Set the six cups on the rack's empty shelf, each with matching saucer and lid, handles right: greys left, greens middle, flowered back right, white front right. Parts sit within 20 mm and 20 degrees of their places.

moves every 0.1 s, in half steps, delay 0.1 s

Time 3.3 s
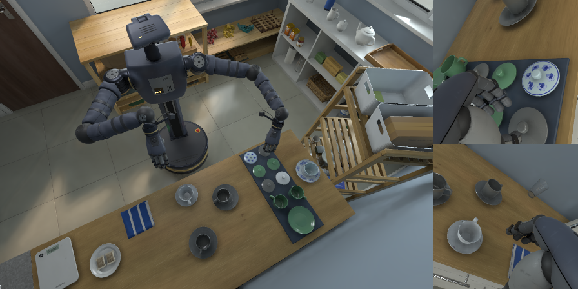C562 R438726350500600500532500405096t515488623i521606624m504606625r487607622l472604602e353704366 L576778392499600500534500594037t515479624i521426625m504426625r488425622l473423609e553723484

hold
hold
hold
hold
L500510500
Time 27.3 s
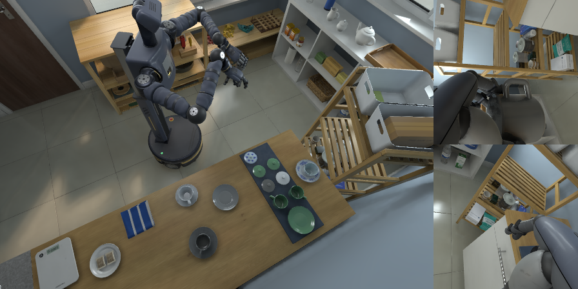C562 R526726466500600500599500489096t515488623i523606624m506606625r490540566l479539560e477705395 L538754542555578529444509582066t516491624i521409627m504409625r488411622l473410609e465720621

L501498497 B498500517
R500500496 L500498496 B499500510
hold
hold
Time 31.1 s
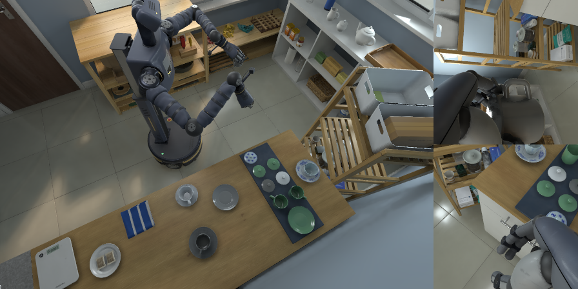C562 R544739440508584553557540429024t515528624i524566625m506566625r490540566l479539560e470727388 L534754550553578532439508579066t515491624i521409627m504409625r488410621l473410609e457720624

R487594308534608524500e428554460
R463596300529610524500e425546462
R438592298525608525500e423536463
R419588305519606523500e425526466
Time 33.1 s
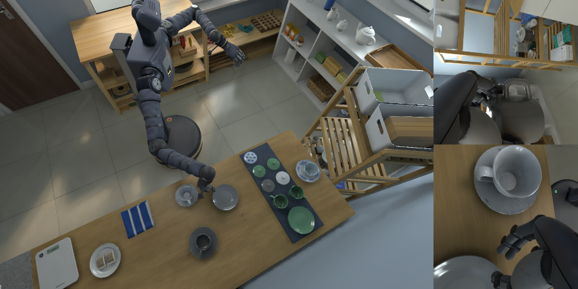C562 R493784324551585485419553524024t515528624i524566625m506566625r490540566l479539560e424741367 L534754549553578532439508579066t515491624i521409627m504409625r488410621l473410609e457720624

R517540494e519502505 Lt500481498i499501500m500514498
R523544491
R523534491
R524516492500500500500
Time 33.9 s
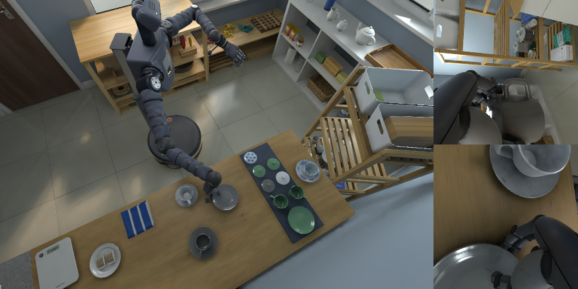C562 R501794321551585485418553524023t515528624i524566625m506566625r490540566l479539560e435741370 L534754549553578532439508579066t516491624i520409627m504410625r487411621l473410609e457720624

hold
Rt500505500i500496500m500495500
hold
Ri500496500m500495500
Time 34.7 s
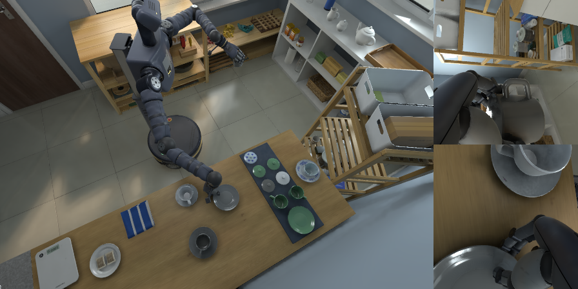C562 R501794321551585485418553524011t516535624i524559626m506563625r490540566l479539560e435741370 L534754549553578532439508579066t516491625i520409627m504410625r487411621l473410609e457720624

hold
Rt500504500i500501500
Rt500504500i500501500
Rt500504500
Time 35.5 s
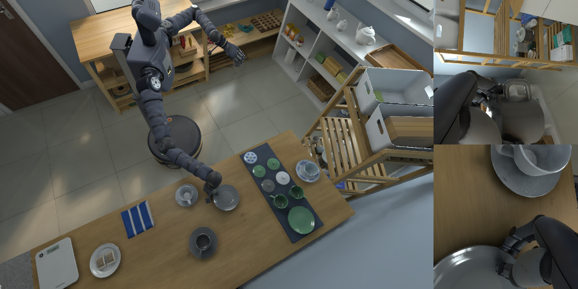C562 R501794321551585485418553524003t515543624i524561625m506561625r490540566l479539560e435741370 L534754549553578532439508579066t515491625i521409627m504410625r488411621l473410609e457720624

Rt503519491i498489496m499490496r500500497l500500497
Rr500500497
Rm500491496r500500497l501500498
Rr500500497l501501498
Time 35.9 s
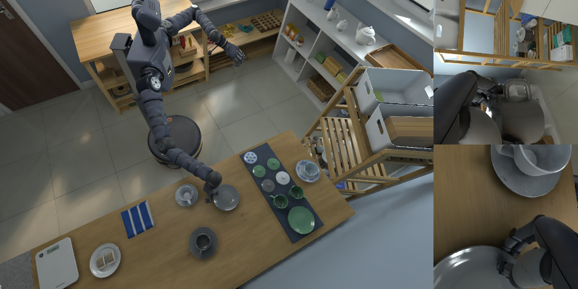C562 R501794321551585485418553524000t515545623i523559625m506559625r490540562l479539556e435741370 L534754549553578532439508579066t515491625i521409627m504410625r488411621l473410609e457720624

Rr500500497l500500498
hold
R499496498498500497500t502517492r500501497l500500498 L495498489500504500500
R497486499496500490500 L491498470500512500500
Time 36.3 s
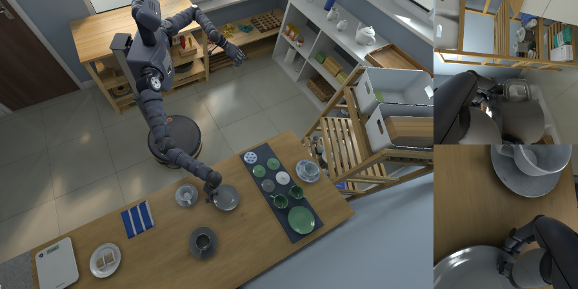C562 R501794321551585485419553523000t515545623i523559625m506559625r491540559l479540554e435741370 L534754549553578532440508579066t515491625i521409627m504410625r488411621l473410609e457720624

R497474499496500482500 L484498444500520500500
R496464500493500474500r499501499l500501499 L479498421500528500500
R494458501492500468500 L474496408500530500500
R494456501491500466500e425506493 L470496406499530498500
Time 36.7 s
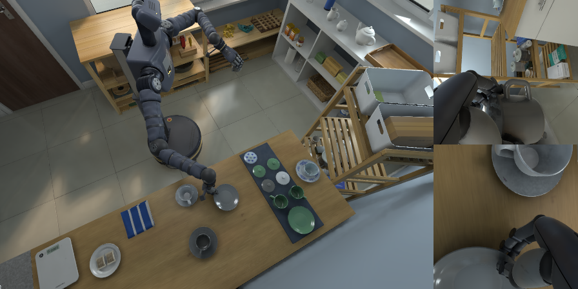C562 R501786321566572481431569520000t515545623i523558624m506558624r490542557l478541552e420741367 L530754532558579521457508590066t515491625i521409627m504410625r488411621l473410609e465722619

R497456502490500464500t502518492r500501499l500501499e433516502 L471498407499528498500
R497456502490500461500e441528511 L472498409500526500500
R488460503491498466500t503520491i499493498m499493498r500501499 L471498407498522501500t498480498i499501500m501513498r500503500
R471466506492498472500 L471500407498518501500e552508440
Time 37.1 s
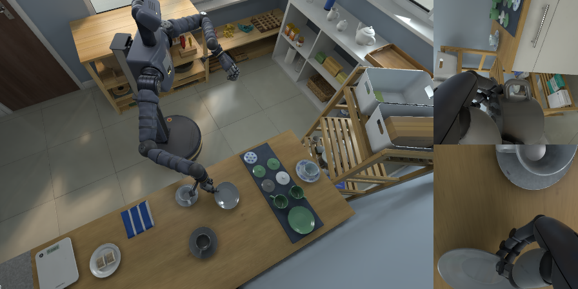C562 R500776321583551476451586514000t515543624i523557624m506558624r490542556l478542551e407747368 L524754511561578509475509596066t515491625i521409627m504410625r488411621l473410609e475725608

R445472513495496477500 L473500418500514500500
R417480521498494485500 L480496437500508500500
R398482525497494492500 L487496461499504498500
R395482528497492492500 L493498485
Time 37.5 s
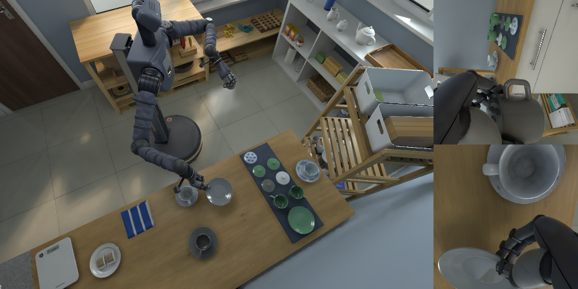C562 R484771325589540478461592510000t515543624i523557625m505557624r490543556l478542551e391756377 L520754496562578505482508598066t515491625i520409627m504409625r488411621l473410609e484726597

R396484529497492492500
R396486529499492494500
R396486527499492494500
R396486527500492493500e445520560
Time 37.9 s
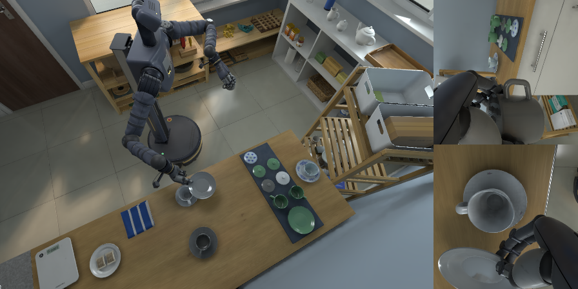C562 R461767332592535483465594506000t515543624i523557625m505558624r490543556l478542551e374761389 L520754496562578504482509598066t515491625i520409627m504409625r488411621l473410609e484727597

R397486528500492493500e451518561
R397488528500492493500t502521490m500494497e453512560
R397488528500492493500e453506557
R399488530500490493500e456502558
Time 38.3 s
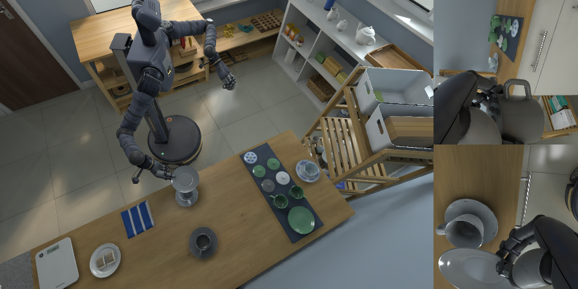C562 R440764337594531487469595504000t515543624i523557625m505558624r490543556l478542551e366763399 L520754496562578504482509598066t515491625i520409627m504409625r488411621l473410609e484727597

R410488525499492494500e465500550
R430492520500494496500e467494537
R456496513e473488524
R484498505501498497500e487492510
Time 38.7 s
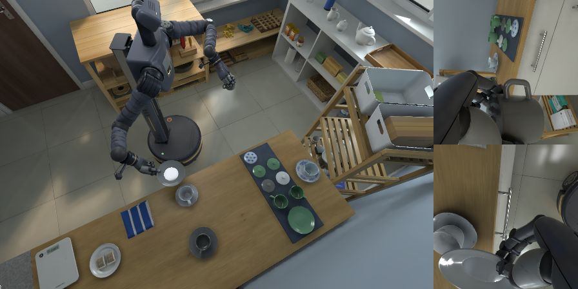C562 R422762342595529492471596502000t514543623i523557625m506558624r490543556l478542551e357763410 L520754496562578504482509598066t515491625i520409627m504409625r488411621l473410609e484727597

hold
R500500500
Lt499481498i501501501r499504500
B502500501
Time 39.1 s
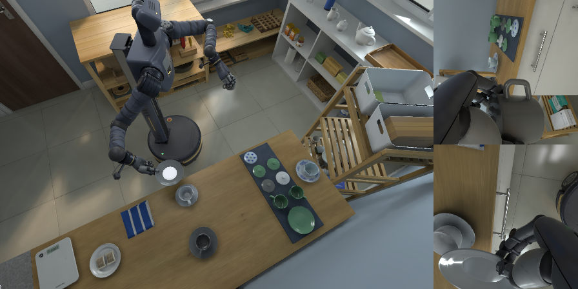C562 R421762342596528493472596502000t514543623i523557625m506558624r490543556l478542551e355762411 L520754496562578504482509598066t515491625i520409627m504409625r488411621l473410609e484727597

B508500503
B517500507
B526500512
L507502500 B534501516
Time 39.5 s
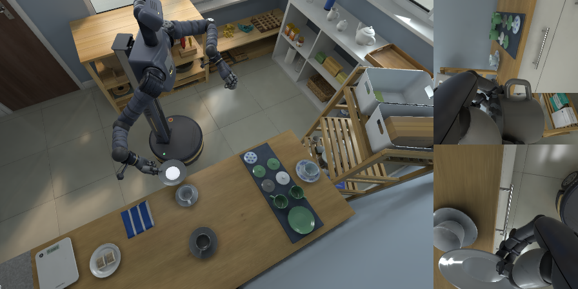C562 R431762343596528495472596501000t514543623i523557625m506558624r490543556l478542551e364762410 L526754498562578505480509598066t515491625i521409628m504410625r487411621l473410609e489727598

R506500501 B541501519
B548501520
B554501522
B558501525
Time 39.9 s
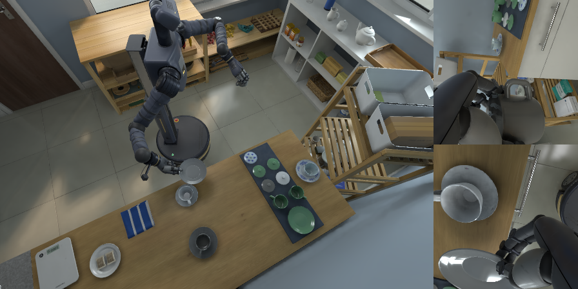C562 R457762344596528500472596500000t514543623i523557625m506558624r490543556l478542551e382762408 L544754505562578509475509596066t515491625i521409628m504410625r487411621l473410609e498726602

R506498501 L504500502 B562502527
B566502528
B568502528
B568502528
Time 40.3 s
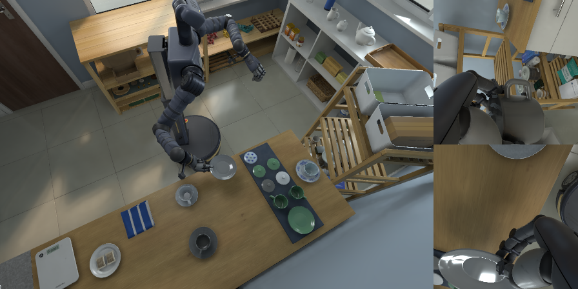C562 R504762351596528509472596497000t514543623i523557625m506558624r490543556l478542551e427762407 L575754519561578515466509594066t515491625i521409628m504410625r487411621l473410609e522726612

Li499501500r501503500 B568502529
B566502527
B563502526
B559501525
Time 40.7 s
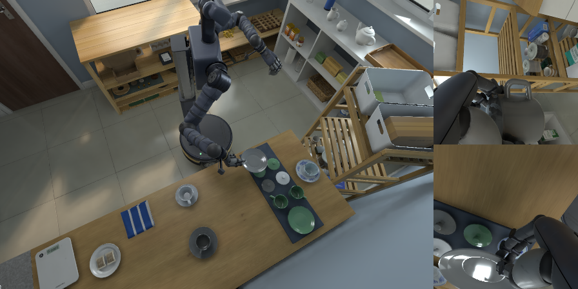C562 R542762360595528517472596495000t514543623i523557625m506558624r490543556l478542551e456762409 L599754533559578519459509591066t515491625i521409628m504410625r487411621l473410609e537726620

R496498500 B555501522
L496496500500500500500 B549501521
B542501519
R494498499 L496496498 B534501515
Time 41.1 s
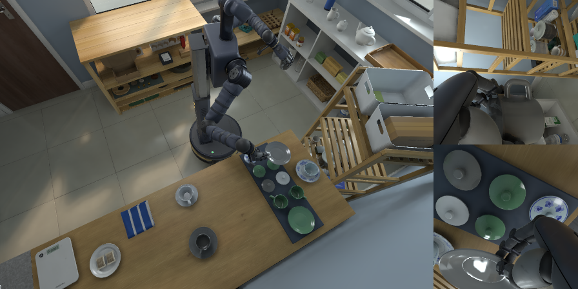C562 R578762371593528524473596493000t514543623i523557625m506558624r490543556l478542551e492762415 L622754548557579524452509587066t515491625i521409628m504410625r487411621l473410609e555726632

B526501511
L494496499 B518500506
B510500503
B506500501
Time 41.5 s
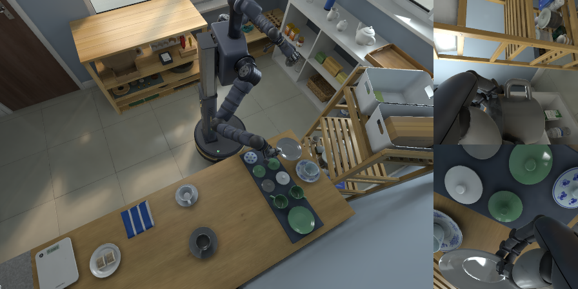C562 R589762375592528526473596492000t514543623i523557625m506558624r490543556l478542551e503762417 L629754553557579525450509586066t515491625i521409628m504410625r487411621l473410609e560726636

B514500501
B529500501
B542500500
B551500499
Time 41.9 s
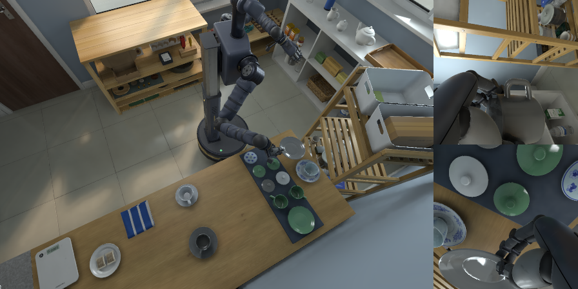C562 R596762377593527526474596493000t514543623i523557625m506558624r490543556l478542551e509762419 L636753555557578526450509586066t516491625i521409628m504410625r487411621l473410609e566726638

Rt501521490m500494498 B556500499
L497498499 B555500499
B548500499
Lt497480498r501504500 B538500500
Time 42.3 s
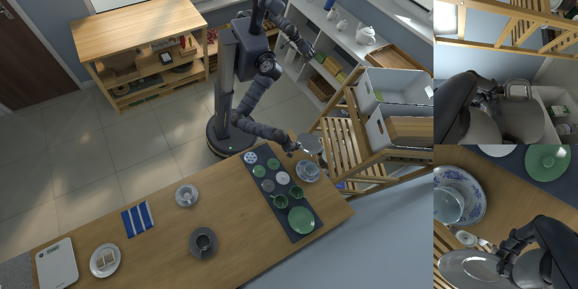C562 R623762386592528526473596492000t514543623i523557624m506558624r490543556l478542551e537762427 L663754564557579525450509586066t516491625i521409628m504410625r487411621l473410609e594726646

B525500500
R493498500 B511500500
hold
hold
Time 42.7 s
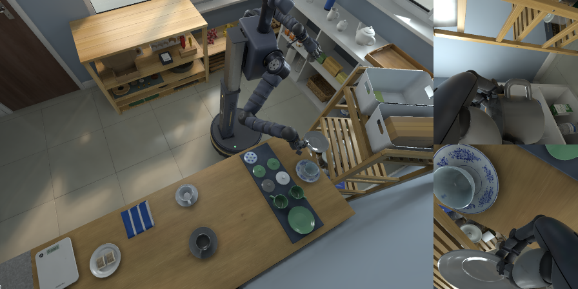C562 R630762388592528526473596492000t514543623i523557624m506558624r490543556l478542551e543762429 L670754566556579525450509586066t515491625i521409628m504410625r488411621l473410609e600726648

hold
hold
hold
hold
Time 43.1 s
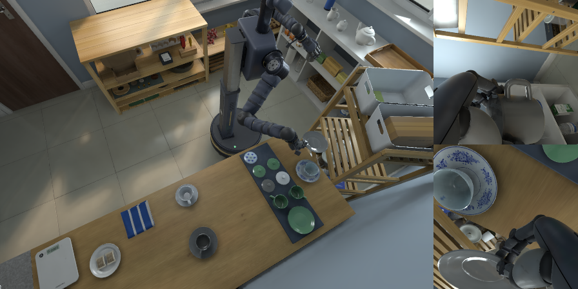C562 R629762388592528526473596492000t514543623i523557624m506558624r490543556l478542551e543762429 L669754565557578525450509586066t515491625i521409628m504410625r488411621l473410609e600726648

hold
hold
hold
R516512507500498500500
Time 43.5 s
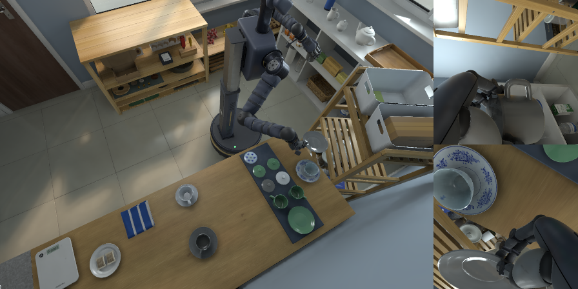C562 R629762388592528526473596492000t514543623i523557624m506558624r490543556l478542551e543762429 L669754565557578525450509586066t515491625i521409628m504410625r488411621l473410609e600726648

R535526514501494497500
R557540519501492497500
R571548524501490497500
R578548527501488497500
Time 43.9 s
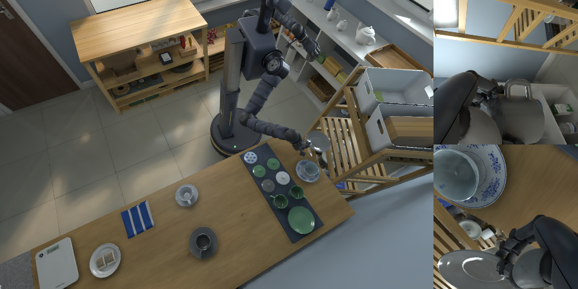C562 R638769391591527531475596491000t514543623i523557624m506559624r490543556l478542551e546764429 L669754565557578525450509586066t515491625i521409628m504410625r488411621l473410609e600726648

R578546527501488497500e547520492
R571552524501488497500e547520497
R560558521501490497500e540518501
R544550515501492497500e530514503
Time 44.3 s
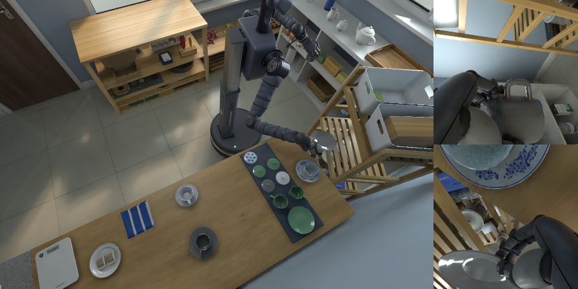C562 R657782398588525540477597490000t514543623i523557624m506559624r490543556l478542551e558769428 L669754565557578525450509586066t515491625i521409628m504410625r488411621l473410609e600726648

R530536510501494497500
R513518506
R502504503
R498500501500500500500
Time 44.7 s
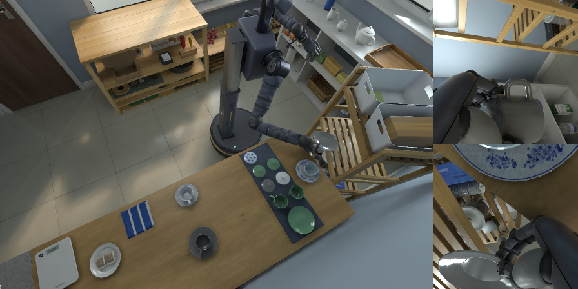C562 R661788399587524543479597489000t514544623i523557624m506559624r490543556l478542551e561771428 L669754565557578525450509586066t515491625i521409628m504410625r488411621l473410609e600726648

hold
R503498501
R520498509
R541498521
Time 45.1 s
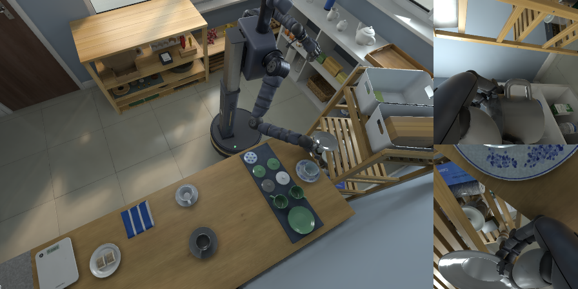C562 R663788400587524543478597489000t514543623i523557624m506559624r490543556l478542551e562771428 L669754565557578525450509586066t515491625i521409628m504410625r488411621l473410609e600726648

R565502533
R584508540e559510492
R585520542e563512499
R578530539e559512504
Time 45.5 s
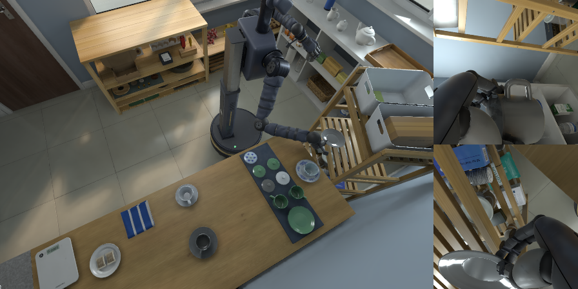C562 R677789407587524543478597489000t514544623i523557624m506559624r490543556l478542551e570772427 L669754565557578525450509586066t515491625i521409628m504410625r488411621l473410609e600726648

R575536538500500500500e558512506
R575536538t503521490e560512510
R575528538e561508511
R575518538e563504510
